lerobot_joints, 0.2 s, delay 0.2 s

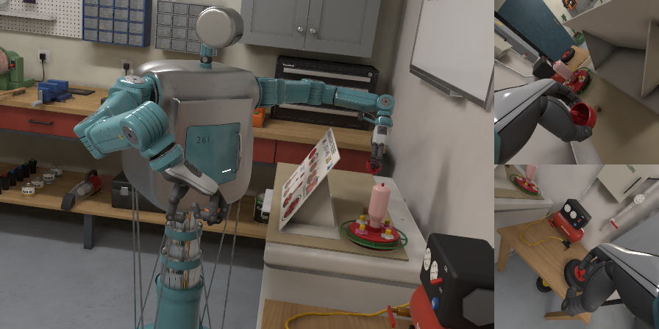R joints 82 43 -44 51 87 -88 -50, 601 -379 261, 0 0 -100, 61 79 0, 26, tips 16 18 107, 16 75 108, 6 44 74. L joints 105 107 -101 75 125 -81 -83, 278 618 179, 1 0 -100, -66 75 0, 45, tips 15 -16 124, 24 -76 125, 6 -76 125. Torso joints 354. Base. Camera 1360 -918 682, -72 62 -29, 62 77 10
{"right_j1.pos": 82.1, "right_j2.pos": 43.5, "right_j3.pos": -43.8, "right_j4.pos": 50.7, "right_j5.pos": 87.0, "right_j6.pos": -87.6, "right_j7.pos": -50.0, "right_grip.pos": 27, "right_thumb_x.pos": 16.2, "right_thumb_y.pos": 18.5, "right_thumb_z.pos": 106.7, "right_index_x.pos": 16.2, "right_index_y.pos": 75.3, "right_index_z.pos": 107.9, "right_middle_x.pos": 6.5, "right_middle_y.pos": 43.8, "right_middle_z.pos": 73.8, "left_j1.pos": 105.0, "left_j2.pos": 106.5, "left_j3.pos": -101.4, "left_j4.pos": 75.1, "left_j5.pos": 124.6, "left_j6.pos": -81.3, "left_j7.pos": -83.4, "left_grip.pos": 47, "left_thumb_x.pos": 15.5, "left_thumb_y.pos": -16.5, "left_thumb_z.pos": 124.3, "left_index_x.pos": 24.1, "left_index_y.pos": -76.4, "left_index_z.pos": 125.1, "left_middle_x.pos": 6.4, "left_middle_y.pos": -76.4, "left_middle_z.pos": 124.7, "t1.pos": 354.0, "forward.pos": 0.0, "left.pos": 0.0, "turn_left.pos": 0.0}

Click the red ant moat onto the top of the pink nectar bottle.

{"right_j1.pos": 82.2, "right_j2.pos": 43.4, "right_j3.pos": -43.8, "right_j4.pos": 50.6, "right_j5.pos": 87.0, "right_j6.pos": -87.6, "right_j7.pos": -50.1, "right_grip.pos": 27, "right_thumb_x.pos": 16.1, "right_thumb_y.pos": 18.6, "right_thumb_z.pos": 106.7, "right_index_x.pos": 15.9, "right_index_y.pos": 75.4, "right_index_z.pos": 107.9, "right_middle_x.pos": 6.5, "right_middle_y.pos": 43.8, "right_middle_z.pos": 73.9, "left_j1.pos": 105.5, "left_j2.pos": 96.7, "left_j3.pos": -94.8, "left_j4.pos": 77.2, "left_j5.pos": 124.4, "left_j6.pos": -90.7, "left_j7.pos": -82.8, "left_grip.pos": 32, "left_thumb_x.pos": 16.3, "left_thumb_y.pos": -36.6, "left_thumb_z.pos": 120.3, "left_index_x.pos": 22.8, "left_index_y.pos": -66.2, "left_index_z.pos": 123.3, "left_middle_x.pos": 6.2, "left_middle_y.pos": -66.0, "left_middle_z.pos": 121.9, "t1.pos": 354.0, "forward.pos": -0.1, "left.pos": 0.2, "turn_left.pos": 0.0}
